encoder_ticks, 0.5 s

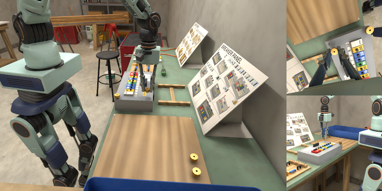R joints 29 41 50 115 -45 46 -45, 461 86 112, 0 0 -100, -100 -6 0, 24. Torso joints 451. Base. Camera 580 -583 486, -17 83 -53, 98 21 1
2373,2512,2620,3355,1539,2568,1536,24,451,0,0,2048

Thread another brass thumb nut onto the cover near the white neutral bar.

2290,2619,2747,3303,1418,2680,1077,14,452,0,0,2048
